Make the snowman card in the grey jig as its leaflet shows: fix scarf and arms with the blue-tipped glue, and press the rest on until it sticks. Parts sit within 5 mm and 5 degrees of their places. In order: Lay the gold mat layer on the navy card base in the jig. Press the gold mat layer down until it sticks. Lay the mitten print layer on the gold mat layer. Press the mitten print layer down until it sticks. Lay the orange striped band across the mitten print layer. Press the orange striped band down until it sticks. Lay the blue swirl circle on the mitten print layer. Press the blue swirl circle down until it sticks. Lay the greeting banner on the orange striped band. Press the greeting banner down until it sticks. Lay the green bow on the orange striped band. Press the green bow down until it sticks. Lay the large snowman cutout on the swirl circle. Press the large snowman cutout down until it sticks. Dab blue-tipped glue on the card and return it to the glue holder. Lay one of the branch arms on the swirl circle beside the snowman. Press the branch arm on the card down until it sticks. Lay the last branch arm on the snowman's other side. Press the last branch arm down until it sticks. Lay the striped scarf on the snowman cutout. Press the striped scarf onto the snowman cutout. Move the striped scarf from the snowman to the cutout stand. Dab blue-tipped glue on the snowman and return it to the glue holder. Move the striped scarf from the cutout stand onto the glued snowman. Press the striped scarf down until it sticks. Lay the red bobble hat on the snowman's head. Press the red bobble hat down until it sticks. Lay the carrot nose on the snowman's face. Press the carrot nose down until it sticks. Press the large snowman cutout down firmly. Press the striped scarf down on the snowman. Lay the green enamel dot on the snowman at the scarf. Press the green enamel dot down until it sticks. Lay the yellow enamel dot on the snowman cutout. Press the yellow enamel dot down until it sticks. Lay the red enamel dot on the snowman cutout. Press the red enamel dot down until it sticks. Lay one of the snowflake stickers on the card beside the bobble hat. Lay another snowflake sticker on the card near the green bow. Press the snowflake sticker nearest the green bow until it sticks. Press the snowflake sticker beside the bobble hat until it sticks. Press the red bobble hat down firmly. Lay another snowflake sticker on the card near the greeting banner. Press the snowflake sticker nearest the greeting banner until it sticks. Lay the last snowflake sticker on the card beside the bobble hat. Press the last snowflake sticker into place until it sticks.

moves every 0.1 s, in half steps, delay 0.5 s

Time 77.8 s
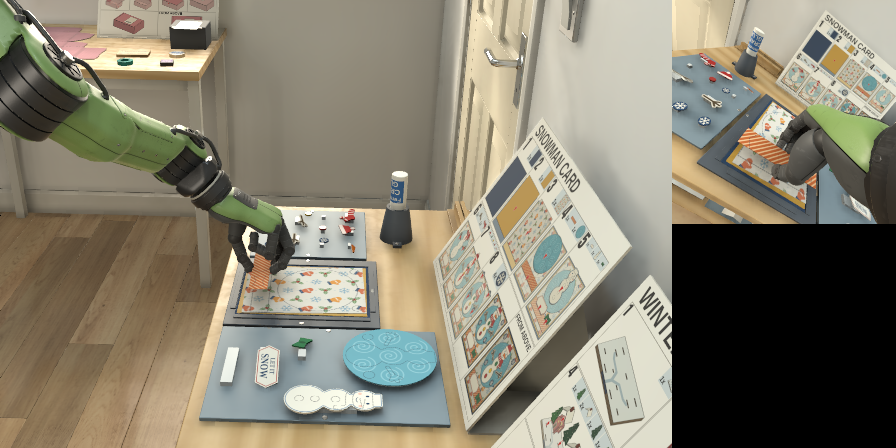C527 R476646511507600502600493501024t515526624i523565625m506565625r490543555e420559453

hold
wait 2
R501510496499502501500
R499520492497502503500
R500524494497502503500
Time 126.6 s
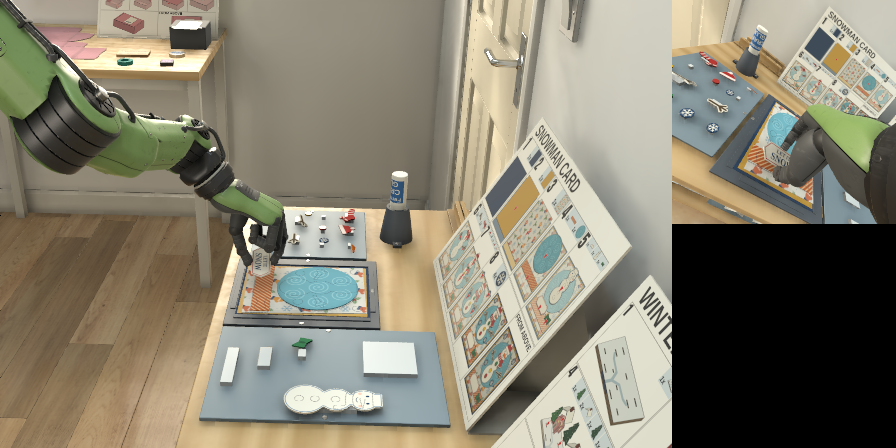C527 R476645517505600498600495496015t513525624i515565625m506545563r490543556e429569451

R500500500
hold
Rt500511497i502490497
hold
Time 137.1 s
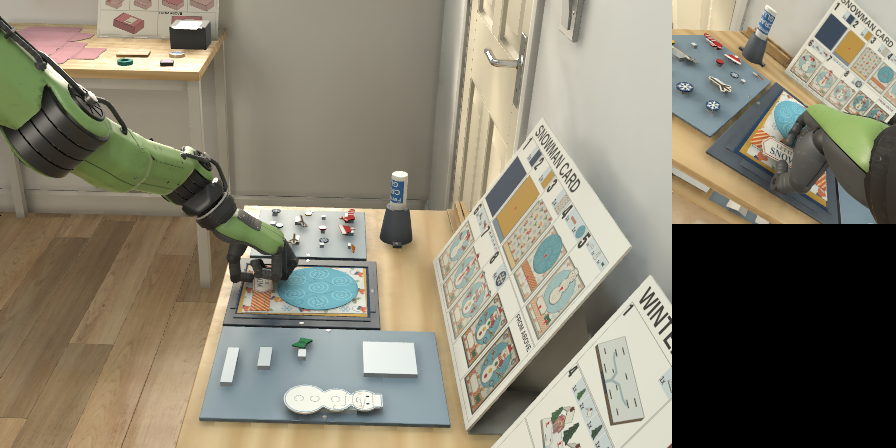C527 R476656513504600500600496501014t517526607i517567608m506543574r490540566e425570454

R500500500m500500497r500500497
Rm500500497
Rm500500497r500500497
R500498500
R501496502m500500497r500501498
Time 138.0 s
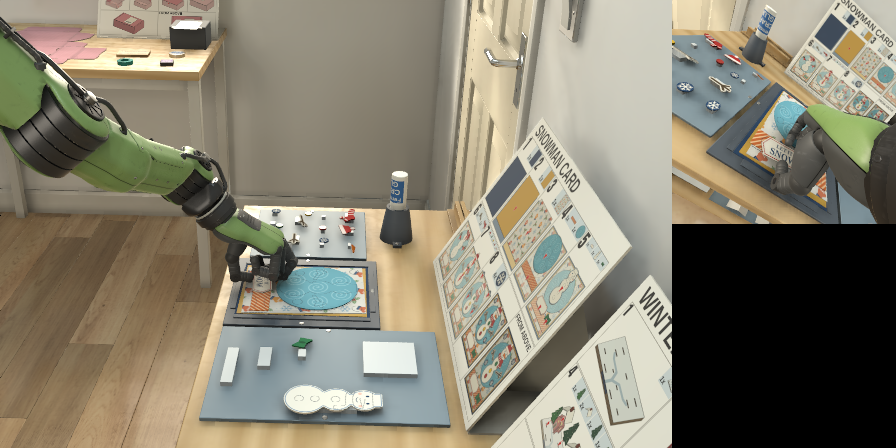C527 R476656513504600500600496501014t517526607i517567608m507543568r490540560e425570454

R499498503500504500500
R499498503500506500500
hold
R501500502500504500500
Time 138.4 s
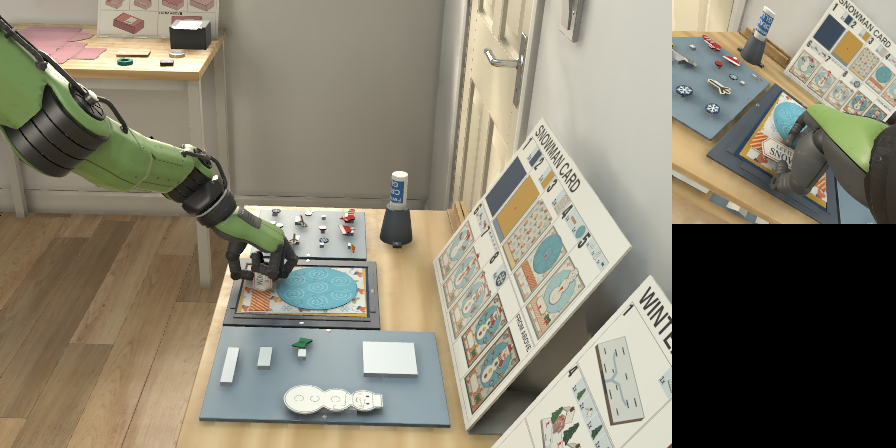C527 R476655514504600500600496499014t517526607i517566608m507543566r490541559e425570454

R501500502500504500500
hold
hold
hold
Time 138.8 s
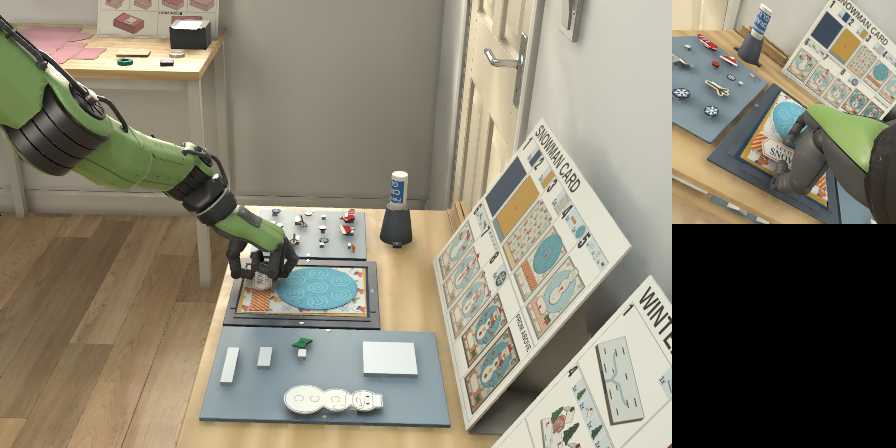C527 R476655514504600500600496496014t517526607i517566608m507543565r490541559e425570455

hold
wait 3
R499500498
hold
hold
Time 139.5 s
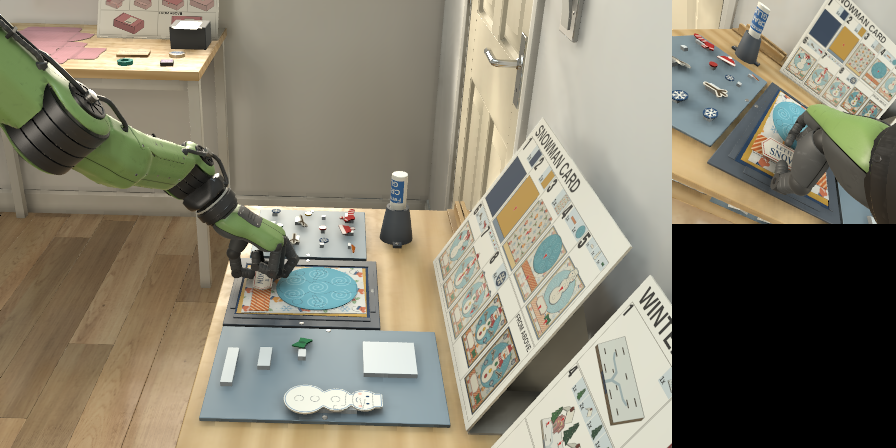C527 R476655514503600500600496494014t517526607i517566608m507543565r490541559e424570456

hold
R500502500
R500504500
R500504500
R500502500500500500500
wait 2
Rt500502499i500498499
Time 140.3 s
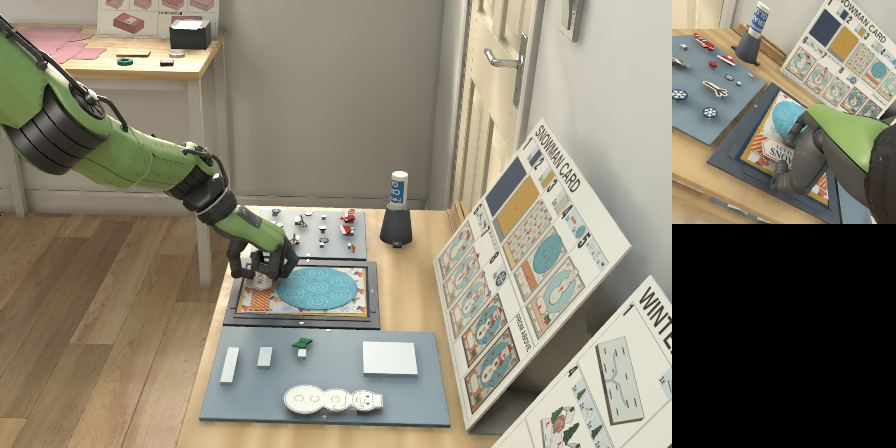C527 R476655514503600500600496494014t517526607i517566608m507543565r490541559e424570456

Rt500500501i500499500
Rt500498500i500502500
Rt500496501i500503500
Rt500496500i500505500
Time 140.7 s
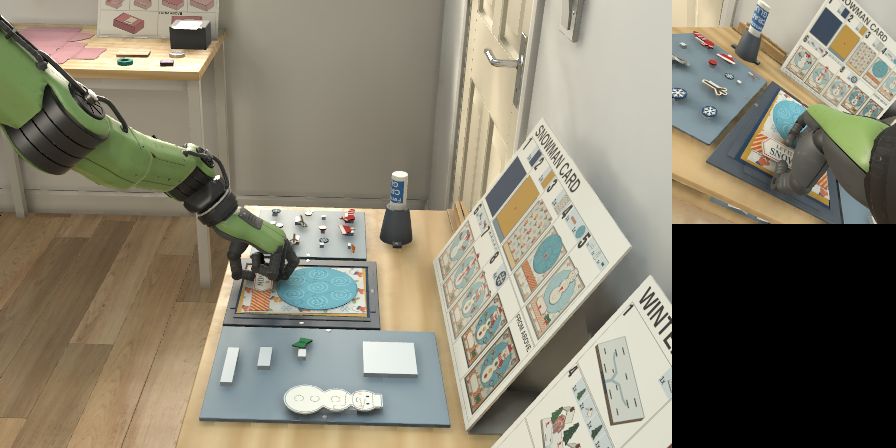C527 R477656514503600500600497494014t517526607i517566608m507543565r490541559e424571457

Rt500498500m500500504r500499503
Rt500500499m500500506r500499505
hold
R498494501m500500503
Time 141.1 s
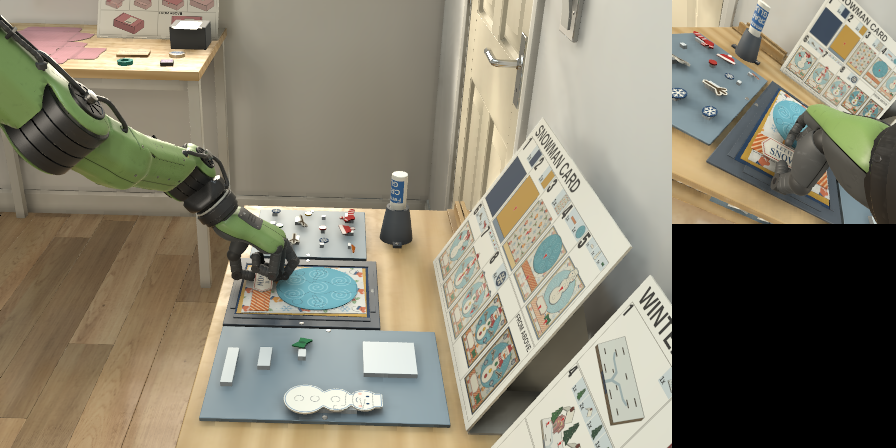C527 R477656514503600500600497494015t517526607i517567608m507543565r490541559e424571457

R494486501499502498500
R481484503497504499500m500500501r500500501
R465488503498506501500m500500502r500500502
R465494503499504503500i500499500
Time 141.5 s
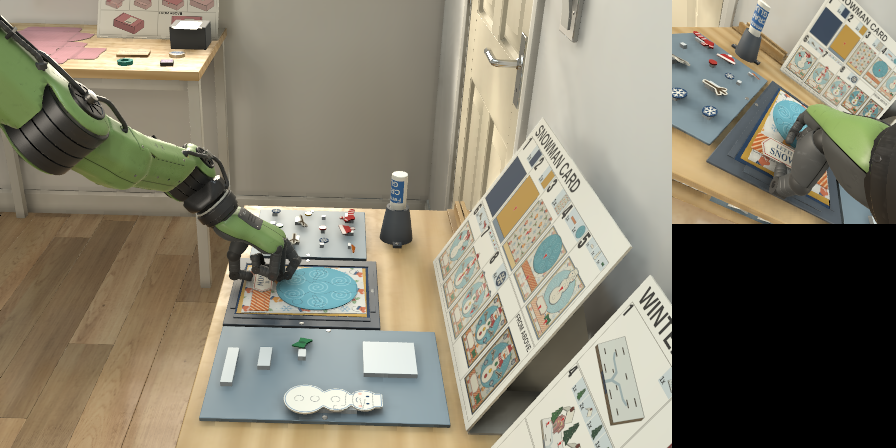C527 R476656514503600500600497494020t517522607i517571608m507543569r490540562e424571457

R480498502
R494500501
hold
Rm500500501
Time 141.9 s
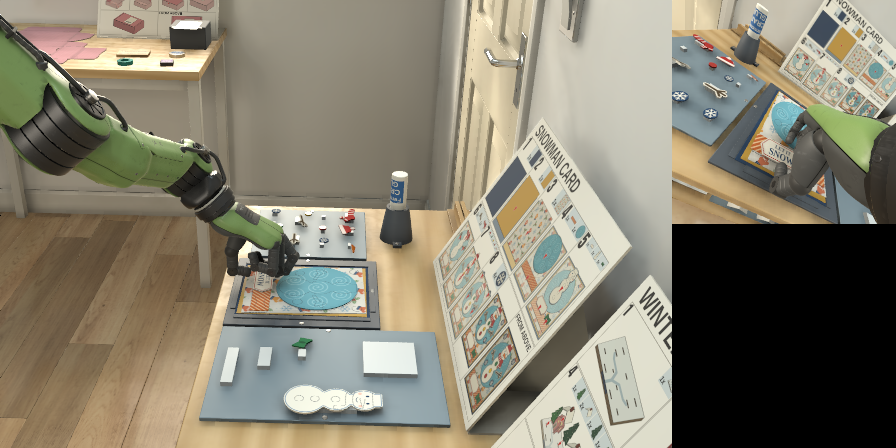C527 R475654514504600499600496493020t517523607i517572608m507543572r490540564e425570456

hold
R500502500
R500510500499500503500
R500520500
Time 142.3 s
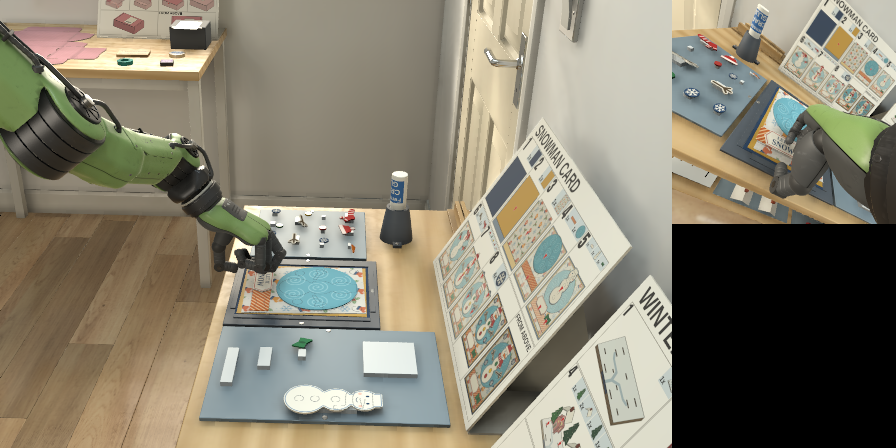C527 R470653515503600498600497491019t517523607i517571608m506543574r490540566e424571454

R500522500500500504500
R502516499
Ri499501501
hold
R497510499i499502502
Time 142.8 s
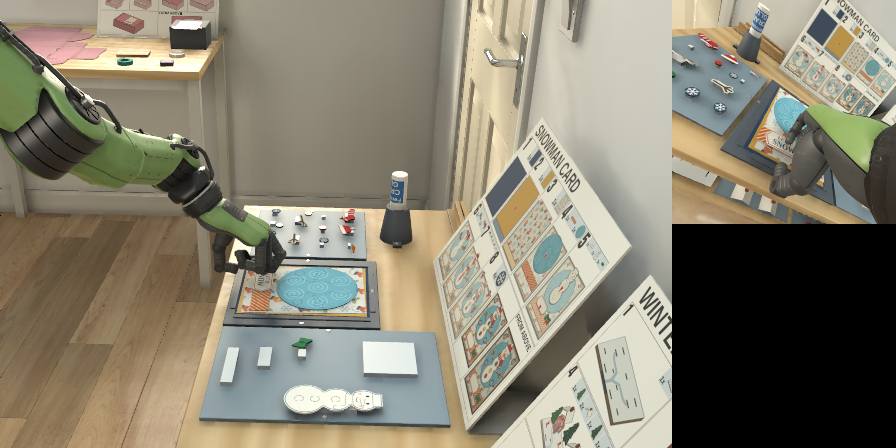C527 R470654515502600498600498491019t517523607i517571608m506543574r490540566e423571455

hold
Ri499503503
hold
Ri499503504
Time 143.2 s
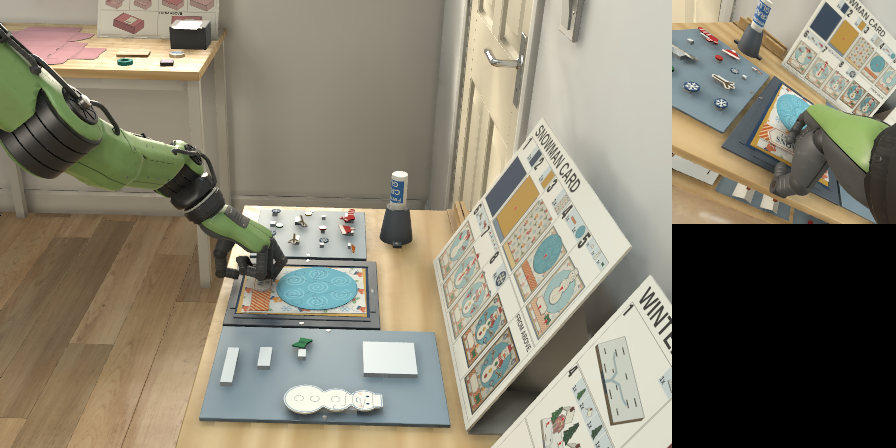C527 R471656515501600499600499491019t517523607i517570606m506543574r490540566e422572457

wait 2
R499492498497502499500t500501500i500501502
R502474495495504496500t500506499i500496500m500500498r500500499
R512470473500504491500t501512496i502488495m500500497r500500497
R519478451506502490500t501518493i503483492m500500497
R521488443507500492500t500498501i500501501m500500502r500500502
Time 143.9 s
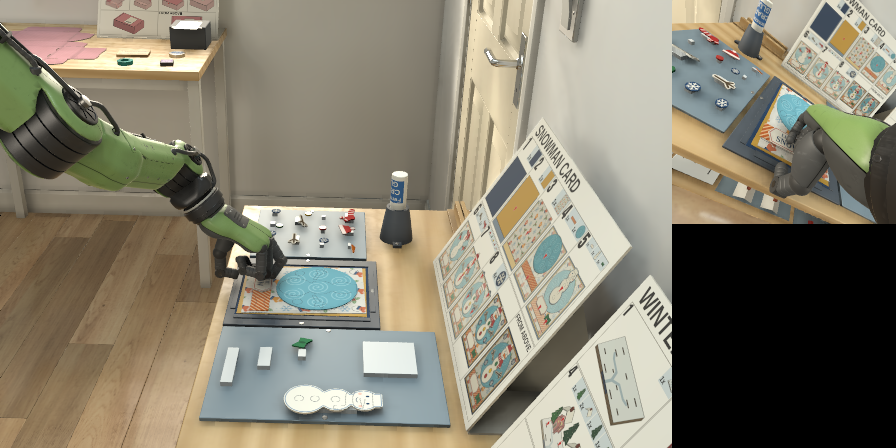C527 R471656515501600499600499491019t517523607i517571606m506543574r490540566e422572457

R517494456506500494500m500500502
R510500476
R503502494502500499500
R500500500m500500501
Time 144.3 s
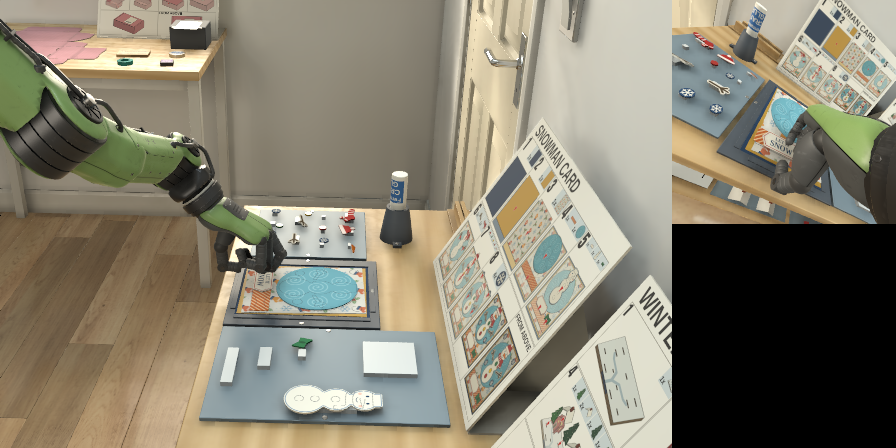C527 R472652513504600497599496489011t517528605i518566606m506543573r490540564e425571453

hold
B500500498
B503500489
R499500503 B507500473
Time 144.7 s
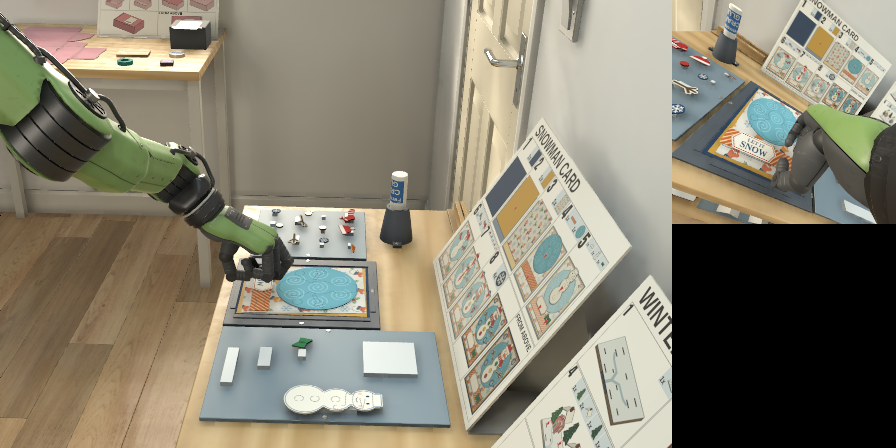C527 R475651504509600502599491489012t517528606i518566607m507543574r490540566e429567444

R501500502 B512500453
R502502499 B515499439
B517499432
B516499435
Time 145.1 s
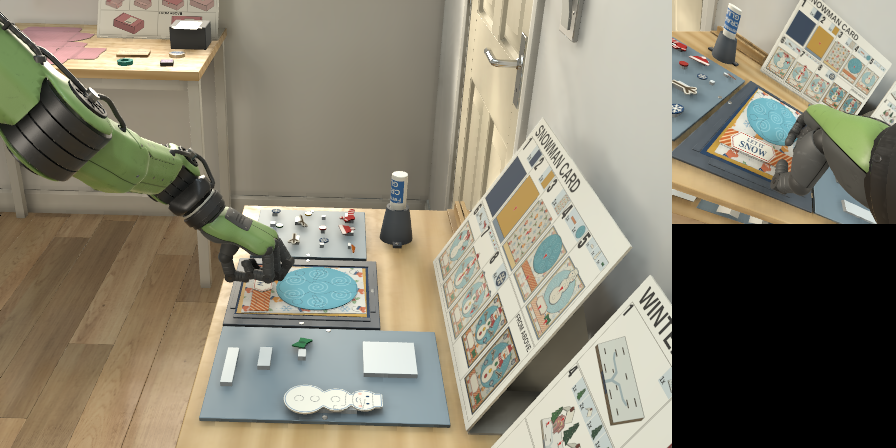C527 R475651504509600502599491489014t517526606i518567607m507543575r490540566e429567444

R499500498 B513499444
B509499461
R497498500 B505500481
hold
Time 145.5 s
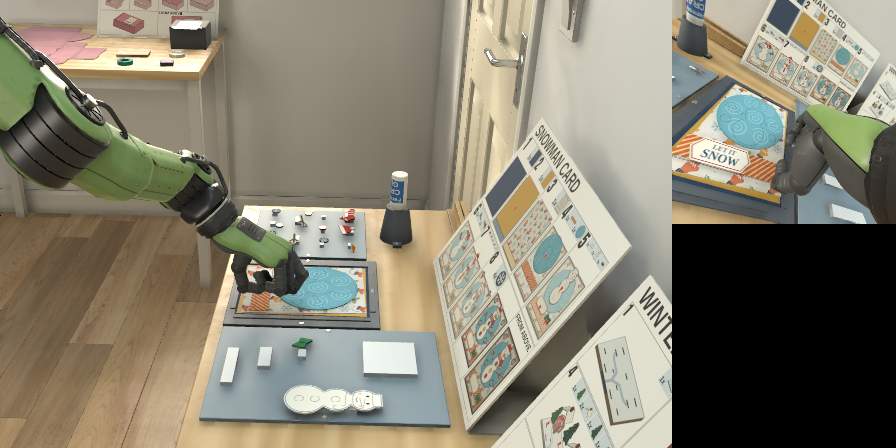C527 R483650492509600501597491478014t517526606i518567607m507543575r490540566e430567437

R499498504
hold
hold
hold
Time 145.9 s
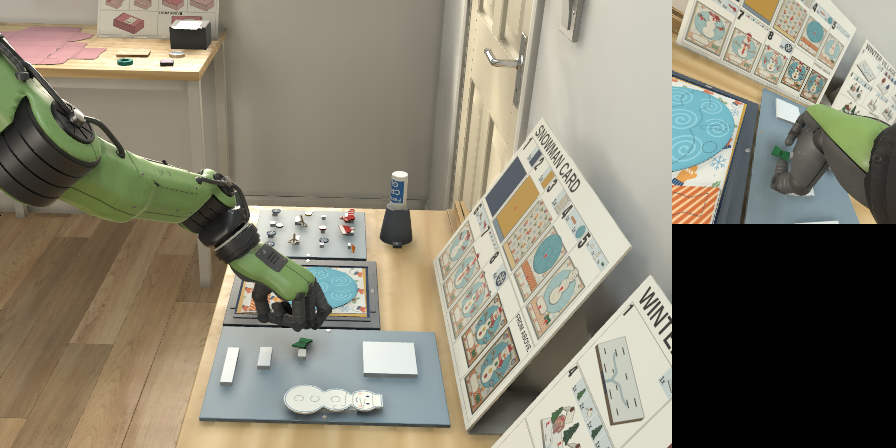C527 R490651473509600499593491463014t517526606i518567607m507543575r490540566e430567427

hold
hold
hold
hold
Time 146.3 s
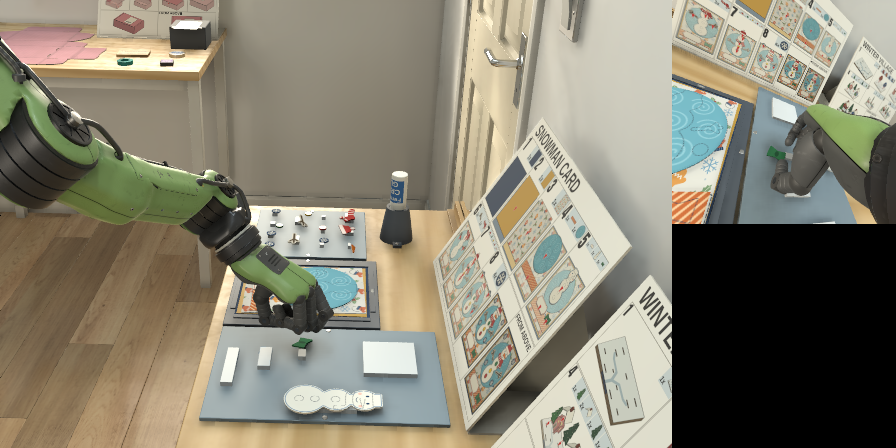C527 R491651472509600499592491463014t517526606i518567607m507543575r490540566e430567427

hold
R513512504499502501500
R523522506497502503500
R518528507497502506500
R508524503499502504500
R503518500500502503500
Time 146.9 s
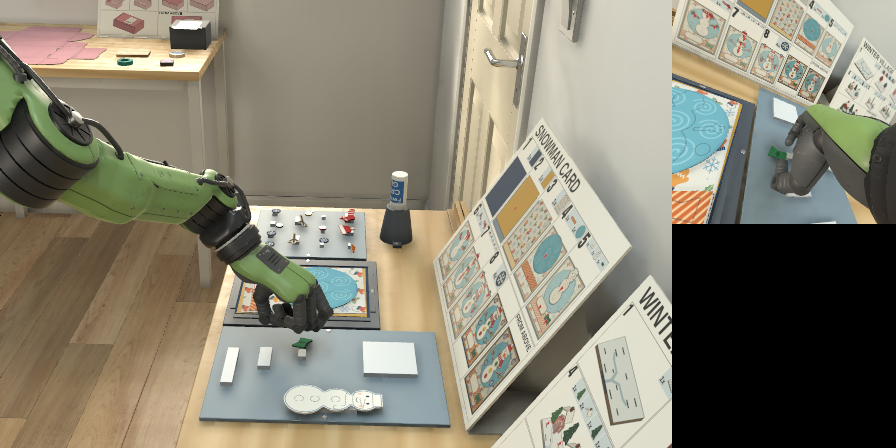C527 R490651473509600499592491463014t517526606i518567607m507543575r490540566e430567427

R500514497500500503500
hold
hold
hold
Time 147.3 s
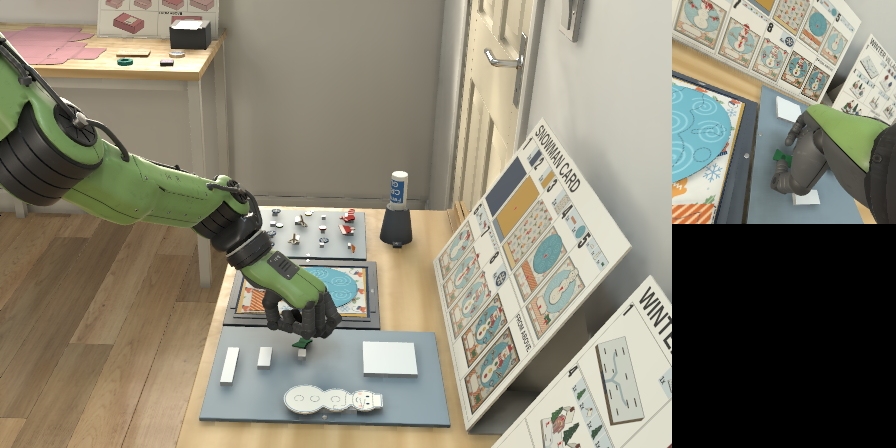C527 R494654474507600498592493462014t517526606i518567607m507543575r490540566e429569433

Rt500505500i500496500
hold
Ri500496500
Ri500496500
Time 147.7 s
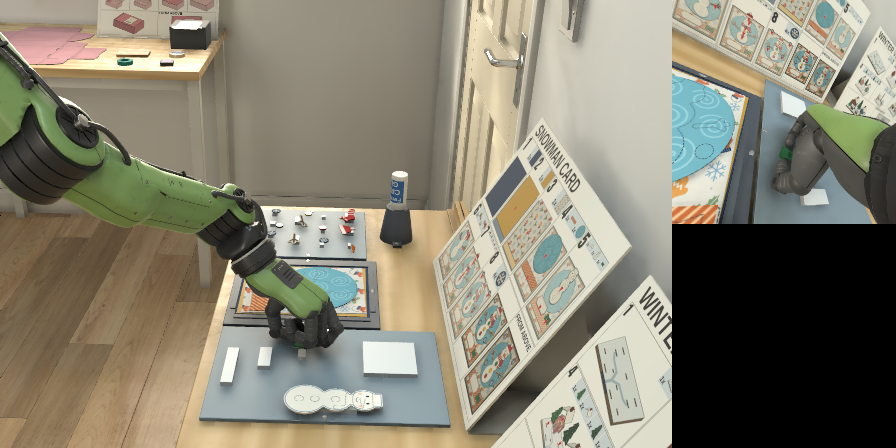C527 R494658474505600498592495461013t517527606i518567607m507543575r490540566e428570436

Rt500501500i500496500
Rt500502500i500496500
Rt500503500i500495500
Rt500503500
